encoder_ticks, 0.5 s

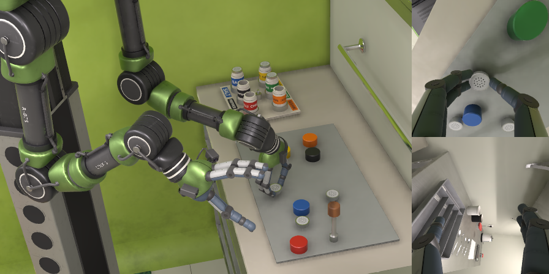R joints 9 -15 142 4 -88 -4, 532 -258 404, 98 -6 -20, 20 -2 98, 126, tips 0 -75 146, 12 74 147, -12 74 147. L joints -13 -7 90 -41 -74 -98, 445 222 36, 0 0 -100, 48 88 0, 27, tips 0 23 144, 12 -21 146, -12 -22 146. Torso joints 753. Base. Camera 836 -1210 1246, -31 76 -57, 95 31 -10
2149,1875,3660,2092,1049,2007,126,0,-75,146,12,74,147,-12,74,147,1905,1969,3076,1585,1202,937,27,0,23,144,12,-21,146,-12,-22,146,753,0,0,2048

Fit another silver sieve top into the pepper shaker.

2149,1875,3659,2092,1049,2007,126,0,-75,146,12,74,147,-12,74,147,2091,1888,3233,1610,1196,828,12,0,4,138,12,-5,141,-12,-4,141,753,0,0,2048
